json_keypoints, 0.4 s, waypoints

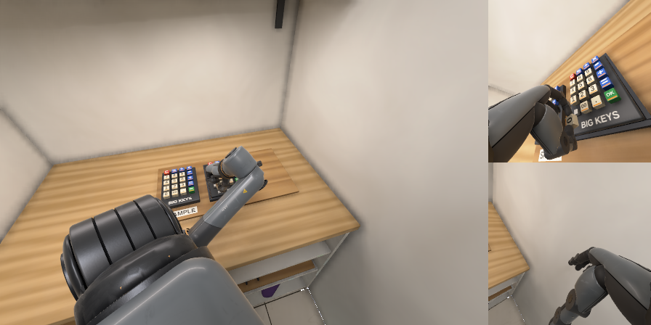R 450 -54 408, 0 0 -100, 100 -1 0, 96, tips 17 -13 122, 29 106 123, 6 107 125, -18 107 121. L 331 485 69, -20 4 -98, -5 -100 -3, 6, tips 16 -30 107, 25 -61 109, 6 -45 64, -14 -42 56. Base. Head 50 42. Camera 105 65 607, 48 57 -67, 76 -65 0
{"right": {"points": [449.4, -54.2, 528.0, 391.6, -53.0, 407.9, 507.6, -54.3, 408.0], "thumb": [16.9, -12.7, 121.9], "index": [29.1, 106.0, 123.5], "middle": [5.6, 107.0, 124.6], "ring": [-18.0, 106.8, 121.1]}, "left": {"points": [355.0, 479.8, 186.5, 330.2, 471.8, 68.6, 331.4, 497.9, 69.5], "thumb": [15.6, -30.2, 107.2], "index": [25.2, -61.0, 109.2], "middle": [5.6, -44.7, 63.6], "ring": [-13.5, -42.4, 56.4]}, "base": [0.0, 0.0, 0.000], "head": [0.868, 0.730]}

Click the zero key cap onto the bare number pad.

{"right": {"points": [449.4, -54.7, 528.1, 391.5, -53.4, 408.1, 507.4, -54.7, 408.2]}, "left": {"points": [355.5, 510.3, 186.6, 338.5, 490.9, 68.9, 326.8, 507.1, 69.6], "thumb": [20.3, -46.2, 99.3], "index": [24.2, -45.0, 99.2], "middle": [5.6, -44.7, 63.5], "ring": [-13.4, -42.5, 56.2]}}
